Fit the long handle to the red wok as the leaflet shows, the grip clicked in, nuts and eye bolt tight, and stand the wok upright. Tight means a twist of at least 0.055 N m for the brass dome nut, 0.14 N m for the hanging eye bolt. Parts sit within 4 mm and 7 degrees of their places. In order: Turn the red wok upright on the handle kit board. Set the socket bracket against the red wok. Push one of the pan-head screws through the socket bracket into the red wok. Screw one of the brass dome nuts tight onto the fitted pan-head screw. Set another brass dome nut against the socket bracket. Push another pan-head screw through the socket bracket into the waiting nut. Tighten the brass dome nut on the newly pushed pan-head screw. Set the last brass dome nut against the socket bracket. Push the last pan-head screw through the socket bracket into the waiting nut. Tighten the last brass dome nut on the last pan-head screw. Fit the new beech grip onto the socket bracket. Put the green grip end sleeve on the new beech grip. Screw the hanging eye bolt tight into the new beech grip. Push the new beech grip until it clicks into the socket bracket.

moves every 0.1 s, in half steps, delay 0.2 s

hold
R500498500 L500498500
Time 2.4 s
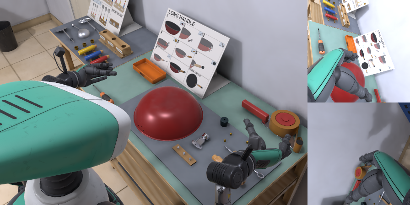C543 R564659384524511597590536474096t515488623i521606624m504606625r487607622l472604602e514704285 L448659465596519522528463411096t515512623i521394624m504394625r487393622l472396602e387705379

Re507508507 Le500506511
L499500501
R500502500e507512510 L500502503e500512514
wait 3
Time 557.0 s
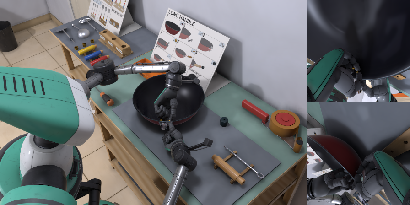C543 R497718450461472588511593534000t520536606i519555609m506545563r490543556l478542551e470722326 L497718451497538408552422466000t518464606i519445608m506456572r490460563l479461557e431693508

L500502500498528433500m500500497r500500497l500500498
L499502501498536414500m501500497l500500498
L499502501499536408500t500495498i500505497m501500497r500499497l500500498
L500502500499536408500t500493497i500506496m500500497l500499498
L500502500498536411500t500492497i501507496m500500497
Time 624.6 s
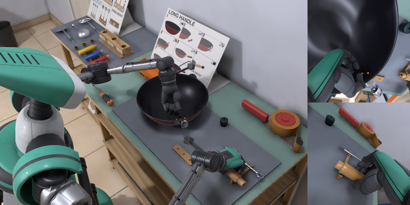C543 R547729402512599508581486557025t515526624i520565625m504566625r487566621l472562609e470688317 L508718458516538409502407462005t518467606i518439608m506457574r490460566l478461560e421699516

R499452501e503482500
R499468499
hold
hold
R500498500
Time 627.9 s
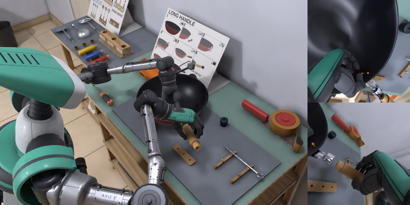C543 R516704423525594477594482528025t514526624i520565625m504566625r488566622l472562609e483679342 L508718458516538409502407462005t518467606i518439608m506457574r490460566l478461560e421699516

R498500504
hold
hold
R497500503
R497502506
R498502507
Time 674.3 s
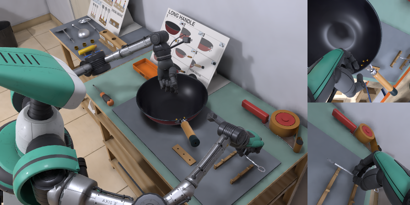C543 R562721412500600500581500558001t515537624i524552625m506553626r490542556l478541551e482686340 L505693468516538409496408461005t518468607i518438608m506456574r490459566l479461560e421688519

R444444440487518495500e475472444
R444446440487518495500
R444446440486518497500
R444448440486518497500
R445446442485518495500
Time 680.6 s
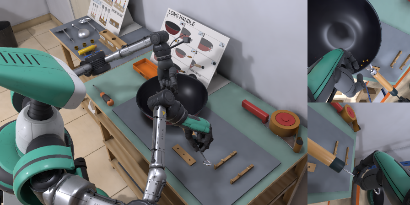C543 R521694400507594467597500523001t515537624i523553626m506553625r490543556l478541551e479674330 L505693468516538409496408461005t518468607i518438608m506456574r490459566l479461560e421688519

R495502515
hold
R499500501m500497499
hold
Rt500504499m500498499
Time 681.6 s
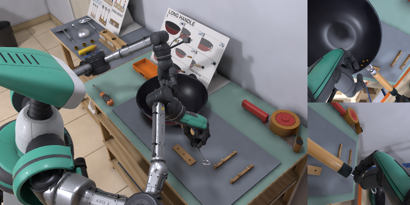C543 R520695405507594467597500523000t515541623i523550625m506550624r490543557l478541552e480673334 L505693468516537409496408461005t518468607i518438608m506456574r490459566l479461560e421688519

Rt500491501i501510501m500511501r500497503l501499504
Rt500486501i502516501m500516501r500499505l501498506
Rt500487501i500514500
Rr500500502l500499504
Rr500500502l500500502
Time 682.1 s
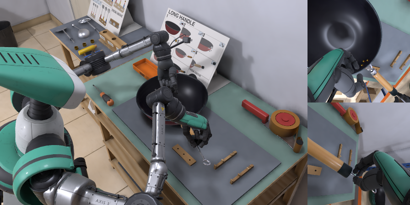C543 R520695405507594467597500523016t515531624i525562626m506563625r490540562l479540557e480673334 L505693468516538409496408461005t518468607i518438608m506456574r490459566l479461560e421688519

Rm500501500r500500502
Rr500500502l500500501
Rr500500502
R499492501
R497462511e504474516
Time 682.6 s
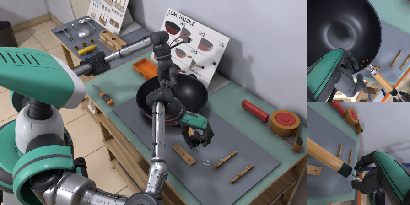C543 R520695405507594467597500523026t515526624i524567625m506567625r490540565l479539560e480673334 L505693468516538409496408461005t518468607i518438608m506456574r490459566l479461560e421688519

R495436521e502444523
R495448518
hold
hold
hold
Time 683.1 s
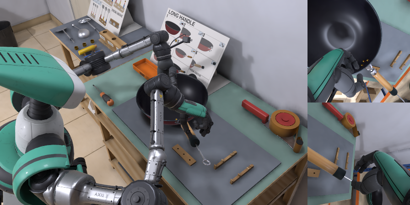C543 R519686408507594467597500523026t515526624i524567625m506567625r490541566l479539560e481666338 L505693468516537409496408461005t518468607i518438608m506456574r490459566l479461560e421688519

hold
hold
hold
hold
hold
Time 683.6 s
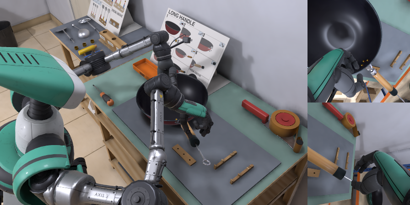C543 R519686408507594467597500523026t515526624i524567625m506567625r490541566l479539560e481666337 L505693468516537409496408461005t518468607i518438608m506456574r490459566l479461560e421688519

hold
hold
hold
hold
hold
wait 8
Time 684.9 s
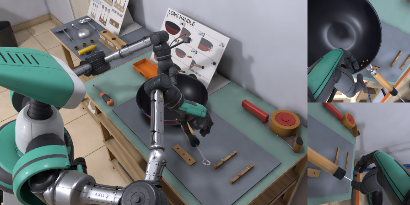C543 R519686408507594467597500523026t515526624i524567625m506567625r490541566l479539560e481666337 L505693468516537409496408461005t518468607i518438608m506456574r490459566l479461560e421688519

hold
hold
hold
hold
hold
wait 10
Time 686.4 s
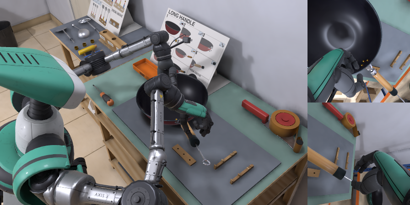C543 R519686408507594467597500523026t515526624i524567625m506567625r490541566l479539560e481666337 L505693468516538409496408461005t518468607i518438608m506456574r490459566l479461560e421688519

hold
hold
hold
hold
hold
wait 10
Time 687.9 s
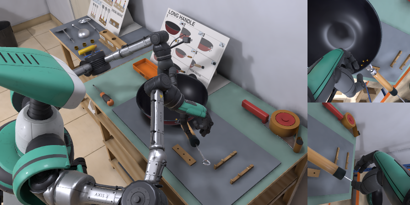C543 R519686408507594467597500523026t515526624i524567625m506567625r490541566l479539560e481666337 L505693468516538409496408461005t518468607i518438608m506456574r490459566l479461560e421688519

hold
hold
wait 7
R542484513524496491500
R586470524549494479500
R605466524560494474500e487524460
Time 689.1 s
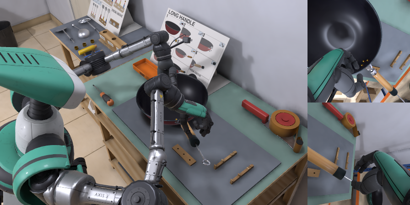C543 R520686409508595469597499523026t515526624i524567625m506567625r490541566l479539560e481666337 L505693468516537409496408461005t518468607i518438608m506456574r490459566l479461560e421688519

R604466523560494474500
R599464517560490474500
R590464508560488471500
R581462493559484469500
R570460481556480469500
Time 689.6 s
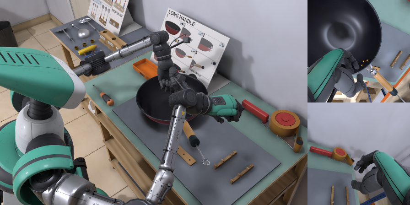C543 R547677416530593521592466521026t515526624i524567625m506567625r490541566l479539560e478672330 L505693468516537409496408461005t518468607i518438608m506456574r490459566l479461560e421688519

R556462469552476468500
R542466463549474468500e467522454
R522478462538478476500
R504490469522482485500
R496496476514486489500
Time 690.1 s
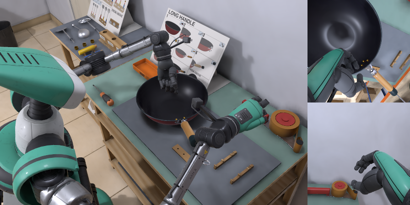C543 R563667412542563565575435514026t515526624i524567625m506567625r490541566l479539560e472680318 L505693468516538409496408461005t518468607i518438608m506456574r490459566l479461560e421688519

R495496477513486490500
R495498477513486490500
R496496476513486490500
R491502473512484492500
R483506467513480490500
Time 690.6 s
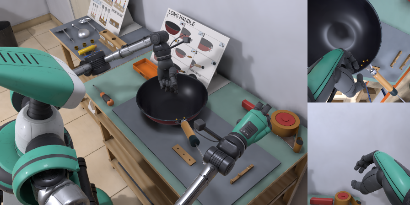C543 R562665406538550578566426515026t515526624i524567625m506567625r490541566l479539560e466681312 L505693468516537409496408461005t518468607i518438608m506456574r490459566l479461560e421688519

R477508461513476488500
R474506458513476488500
R463514449512470489500e483570508
R445528436510462490500e477578513
R433542426509458492500e473582518
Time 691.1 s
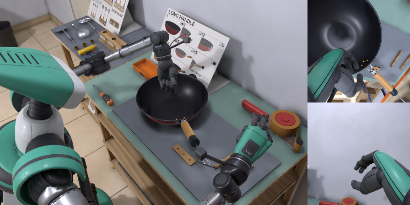C543 R557667396526537589556419518026t515526624i524567625m506567625r490541566l479539560e463696312 L505693468516538409496408461005t518468607i518438608m506456574r490459566l479461560e421688519

R426548424504458493500e474574525
R424556428502460496500e477562525
R424554431500460497500e482546522
R429552454499462499500e487536518
R441548484499470499500
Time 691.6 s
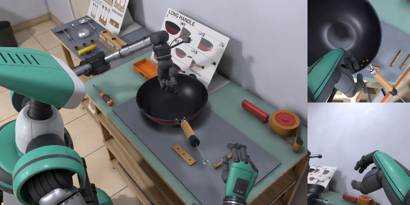C543 R537678377497531595542414529026t515526624i524567625m506567625r490541566l479539560e456715316 L505693468516537409496408461005t518468607i518438608m506456574r490459566l479461560e421688519

R460532502499480499500
hold
R494502503499496501500
hold
hold
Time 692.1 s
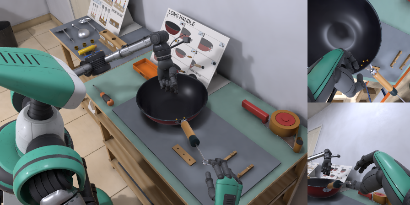C543 R526686373481531593535413536026t515526624i524567625m506567625r490541566l479539560e452722318 L505693468516537409496408461005t518468607i518438608m506456574r490459566l479461560e421688519

R497510514500498497500
R493526534502496490500
R492530541
R492520535502498496500
R494508520
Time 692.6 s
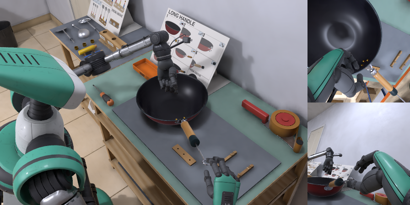C543 R525690378480531593531412536026t515526624i524567625m506567625r490541566l479539560e452724320 L505693468516538409496408461005t518468607i518438608m506456574r490459566l479461560e421688519

hold
R499500501
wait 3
Rt500504500i500497500m500496500
Rt500505500i500496500m500495500
Rt500505500i500496500m500495500
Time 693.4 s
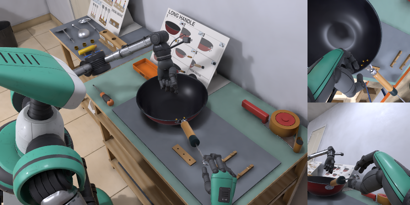C543 R525692381480531593530412536026t515526624i524567625m506567625r490541566l479539560e452726322 L505693468516538409496408461005t518468607i518438608m506456574r490459566l479461560e421688519

Rt500505500i500495500m500495500
Rt500504500i500495500m500495500
Rt500504500i500495500m500495500
Rt500505500i500495500m500495500
Rt500505500i500495500m500495500
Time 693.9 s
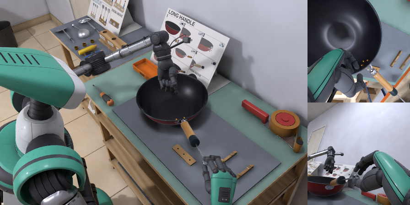C543 R525692381480531593530412536012t515533624i524561625m506560625r490541566l479539560e452726322 L505693468516538409496408461005t518468607i518438608m506456574r490459566l479461560e421688519

Rt500505500i500495500m500495500
Rt500505500i500495500m500495500
Rt500503499i499499499m500499499
Rt500507497i499498498m500498498r500500499l500500498
Rt501511495i499496498m500496497r500500497l501500497
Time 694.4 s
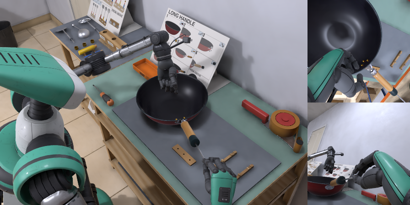C543 R525692381480531593530412536000t515538625i524554626m506553626r490541566l479539560e452726322 L505693468516538409496408461005t518468607i518438608m506456574r490459566l479461560e421688519

Rt501511496i499495498
Ri499494498m499495497r500500497l501501497
Rr500500497
Rm499495498l500500498
Rm500496498r500500497l500500498
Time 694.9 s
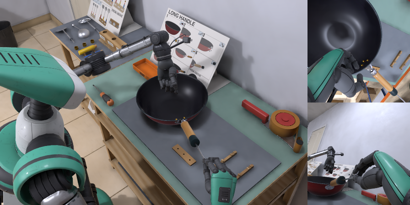C543 R525692381480531593530412536000t515540624i524554625m507553625r490540563l479540557e452726322 L505693468516538409496408461005t518468607i518438608m506456574r490459566l479461560e421688519

R497498503
R495500513r500501497l500501498
R492502524
R492504529r500501498l500501498
R491504531
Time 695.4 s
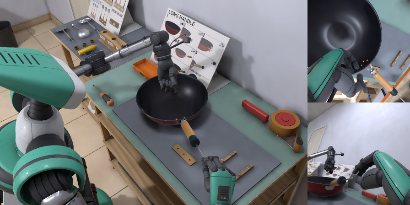C543 R524692383480531593530412536000t515540624i524554625m506552624r490541558l479541553e451726323 L505693468516538409496408461005t518468607i518438608m506456574r490459566l479461560e421688519

R489508532e493506504
R490510536r500501499l500501499
R490510536
R490510536
R492510532
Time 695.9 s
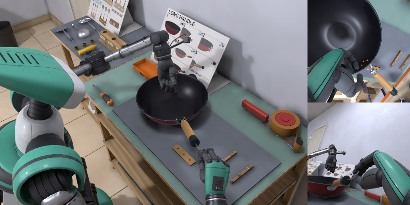C543 R522694392480531593530412536000t515540624i524554625m506552624r490542557l478542551e450729325 L505693468516538409496408461005t518468607i518438608m506456574r490459566l479461560e421688519

R492506527
R494504520
R497504514
R498502507
hold
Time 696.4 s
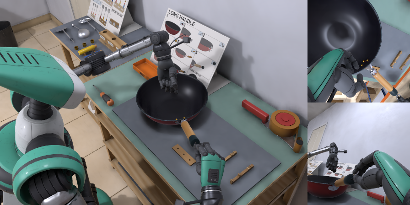C543 R520696399480531593530412536000t515540624i524554625m506552624r490542556l478542551e449731327 L505693468516538409496408461005t518468607i518438608m506456574r490459566l479461560e421688519

hold
R499500501t502512496i498494498r499501499
R498500504498502507500t502514495i498493497m499495498
R500500503489514541500e474488455
R500500500482526577500i498492497
R499500499479532594500e457424387
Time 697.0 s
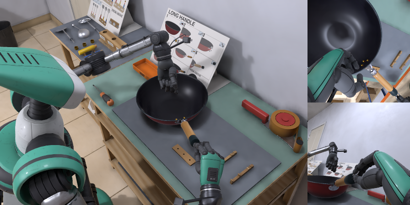C543 R520697401480532593542417537000t515540624i524554625m506552625r490543556l478542551e447731324 L506693468516537409496408461005t518468607i518438608m506456574r490459566l479461560e421688519

R499500499479534597500
R500500500479532591500
R500502500479530586500
R498502504482528580500
R497500508484526576500
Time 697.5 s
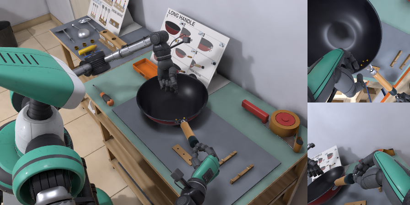C543 R520697400480532593596486525000t515540624i524554625m506552625r490543556l478542551e441698297 L505693468516537409496408461005t518468607i518438608m506456574r490459566l479461560e421688519

R497500506484524576500
R500500500481528584500
R501502499477532593500
R500500500476534597500
R499500501476534600500
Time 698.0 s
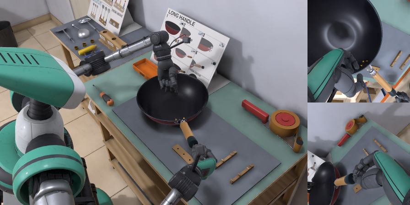C543 R520698401480531593586552502000t515540624i524554625m506552625r490543556l478542551e445679296 L505693468516538409496408461005t518468607i518438608m506456574r490459566l479461560e421688519

R497500500477532601500
R499500499479532600500
R499498499479532600500e550442574
R499496499479532594500e555476570
R500496500487520562500
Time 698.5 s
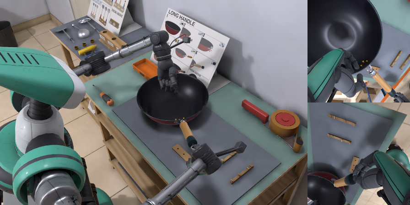C543 R519698401480532593508595469000t515540624i524554625m506552625r490543556l478542551e458653309 L505693468516538409496408461005t518468607i518438608m506456574r490459566l479461560e421688519

R500494500496508525500
hold
hold
R500498497
hold
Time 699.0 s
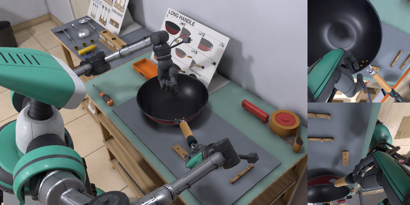C543 R519698401480532593469588463000t515541624i524554625m506553625r490543556l478542551e465649319 L505693468516538409496408461005t518468607i518438608m506456574r490459566l479461560e421688519

R502498496
R500498494
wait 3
Rt501508497i499495498m500497498
Rt500501500i500499500m500499500
Rt500499500i500501500m500501500
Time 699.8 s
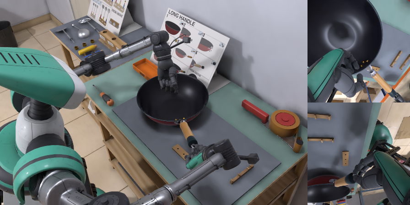C543 R519698401480532593470588464000t515539624i524555626m506553626r490543556l478542551e465650319 L505693468516537409496408461005t518468607i518438608m506456574r490459566l479461560e421688519

Rt500499500i500502500m500502500
Rt500498500i500502500
Rt500498500i500502500m500502500
Rt500492500i500507500m500508500r500499502l500499501
Rt500490500i500509500m500511500r500498506l501498505
Rr500499505l501497505
Rr500499503l501498505
Rr501498503l500500503
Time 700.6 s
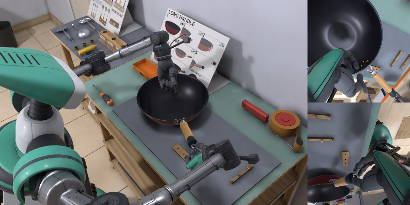C543 R519698400480531593470588464015t515532624i524562625m506562625r490542558l478541552e465650319 L505693468516538409496408461005t518468607i518438608m506456574r490459566l479461560e421688519

Rr501498503l500500503
Rr500499503
hold
Rr500501501l501500501
Rr500501501
R502496493r500501501
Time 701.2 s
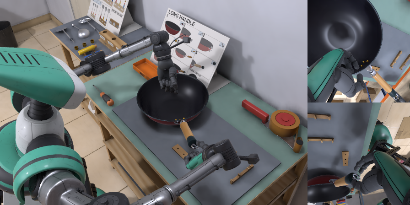C543 R519698400480531593470588464024t515528624i524566625m506566625r490539565l478539559e465650319 L505693468516538409496408461005t518468607i518438608m506456574r490459566l479461560e421688519

R505492476r500500501
R508488465505494482500
R510486464513480444500
R506488472520470413500
R502494484521468403500
R500496497523468402500
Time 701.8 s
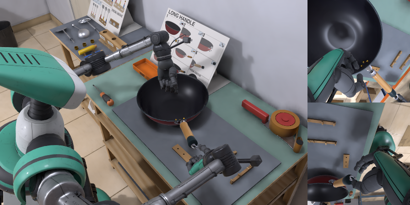C543 R521696394480531593488593466024t515528624i524566625m506566625r490540566l479539560e461652313 L506693468516537409496408462005t518468607i518438608m506456574r490459566l479461560e421688519

R500498503523466402500
R500498503523466402500
R500498500523468402500e451600472
R500496500521470403500
R500498497521470406500e463588496
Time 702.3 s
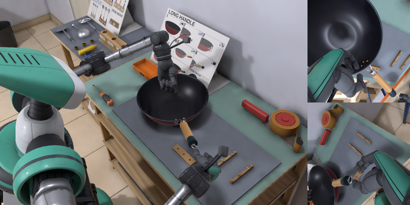C543 R522695393479531593574567494024t515528624i524566625m506566625r490540566l479539560e446676297 L505693468516537409496408461005t518468607i518438608m506456574r490459566l479461560e421688519

R500500497522470410500
R501500499522470413500e489630535
R501500499521470411500
R500500503523470407500
R497500503523468404500
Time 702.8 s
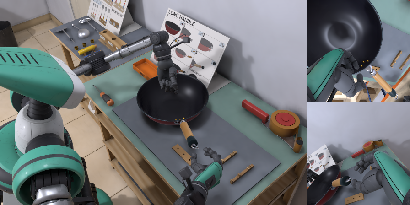C543 R522695392480532593596486526024t515528624i524566625m506566625r490540566l479539560e438703298 L505693468516538409496408461005t518468607i518438608m506456574r490459566l479461560e421688519

R497500503523466402500e548580612
R499498501521468406500
R499500499513480441500
R499502499505492479500
hold
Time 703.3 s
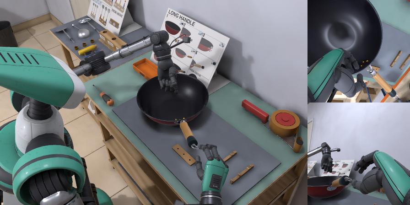C543 R521694393480531593539416537024t515528624i524566625m506566625r490540566l479539560e448730324 L505693468516538409496408461005t518468607i518438608m506456574r490459566l479461560e421688519

hold
R488506517500504503500
R478512532498506504500
R479512533
R489508527500502500500
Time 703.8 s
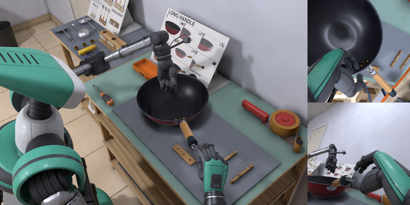C543 R521695394480531593531412536024t515528624i524566625m506566625r490540566l479539560e449731327 L505693468516538409496408461005t518468607i518438608m506456574r490459566l479461560e421688519

hold
R498502504
hold
hold
hold
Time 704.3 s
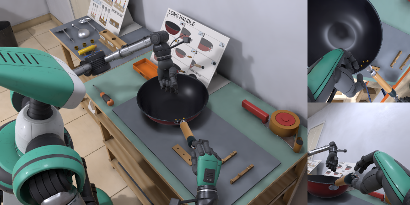C543 R518697400482531593532412536024t515528624i524566625m506566625r490540566l479539560e446734328 L505693468516538409496408461005t518468607i518438608m506456574r490459566l479461560e421688519

hold
hold
R500498503
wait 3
Rt500505500i500495500m501495500
hold
Ri500494500m500495500
Rt500504500i500494500m500494500
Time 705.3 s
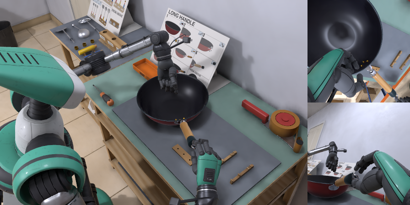C543 R518697400482531593532412536022t515528624i524565626m506565626r490540566l479539560e446734328 L505693468516538409496408461005t518468607i518438608m506456574r490459566l479461560e421688519

Rt500504500i500494500m500494500
Rt500504500i500494500m500494500
Rt500504500i499494500m500494500
Rt500504500i499495499m500494499
Rt500504500i499498499
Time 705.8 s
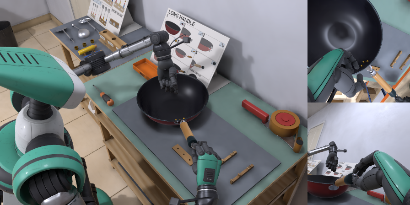C543 R518697400482531593532412536005t515535624i524555626m507556626r490540566l479539560e446734328 L505693468516538409496408461005t518468607i518438608m506456574r490459566l479461560e421688519

Rt500504499i499496499m500498499
Rt501510496i499494498m499497498r500501498l500500498
Rt502515494i498490497m499494497r500500497
Rt502515494i498491496m499493496l501500497
Rt502515494i497490496r500500497
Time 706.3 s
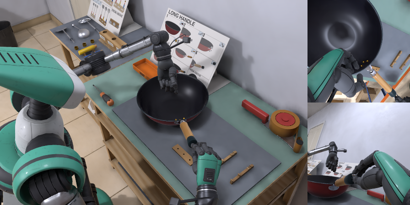C543 R518697400482531593532412536000t515537625i524553626m507552625r490540565l479539559e446734328 L505693468516538409496408461005t518468607i518438608m506456574r490459566l479461560e421688519

Rr500500497l501500497
Ri498491497r500500497
Rr500500497l500500498
Rr500500497l500500498
R500500500494508522500
R501500499487520562500r499501498l500501498e465476431
R501500499482530589500
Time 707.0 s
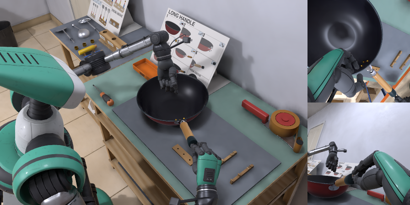C543 R518697401482531593532412536000t515538624i525551626m506551625r491540559l479539554e446734328 L505693468516537409496408461005t518468607i518438608m506456574r490459566l479461560e421688519

R500500500482534597500e467398377
R500498500482534594500t502516495r500501499l500501499
R500500500483530587500
R501500501483528582500
R501500504483526579500t503516494r500502499l500501499
